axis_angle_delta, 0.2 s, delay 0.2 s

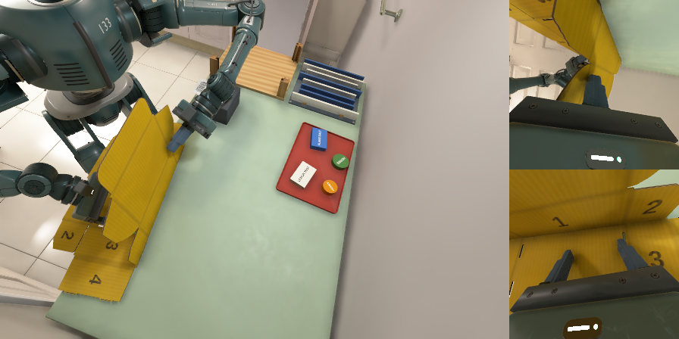R 448 -159 878, 61 51 -61, 65 -76 0, 81. L 414 13 967, 8 -90 -43, 100 8 0, 0. Base. Camera 804 -179 1554, -28 44 -85, 72 68 12

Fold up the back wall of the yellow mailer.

right position: 0.6 0.9 -0.3; rotation: -0.41 0.40 -0.82 3.0; gripper: 10.0
left position: 6.9 4.0 -2.7; rotation: -0.79 -0.09 0.61 10.5; gripper: 0.0
base: 0.0 0.0 0.0
